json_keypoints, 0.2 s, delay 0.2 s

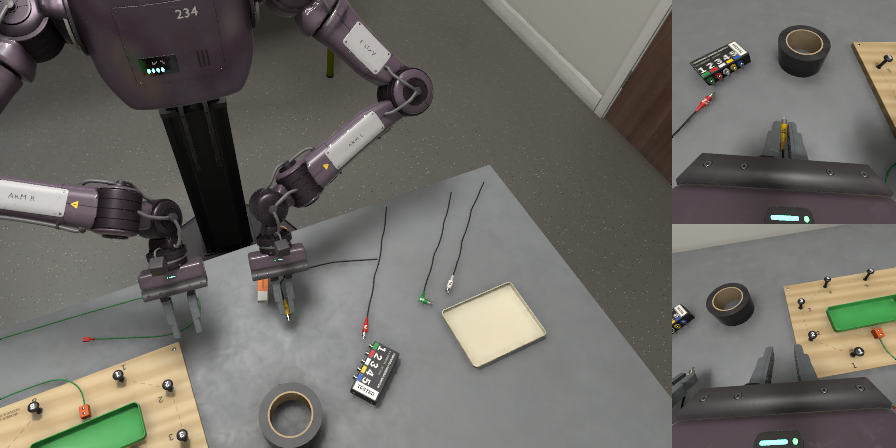R 512 -98 118, 71 0 -71, 0 -100 0, 28. L 494 90 58, 69 -4 -72, -6 -100 1, 9. Camera 941 23 1013, -53 19 -83, 30 95 3
{"right": {"points": [427.0, -98.0, 203.3, 511.8, -73.4, 118.4, 512.0, -121.9, 118.4]}, "left": {"points": [411.4, 95.0, 144.8, 493.4, 75.1, 58.2, 495.1, 104.5, 58.0]}}

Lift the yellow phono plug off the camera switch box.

{"right": {"points": [427.1, -98.0, 203.2, 511.9, -73.5, 118.3, 512.1, -122.0, 118.4]}, "left": {"points": [444.8, 71.2, 115.1, 528.2, 60.9, 28.8, 528.2, 80.9, 28.8]}}
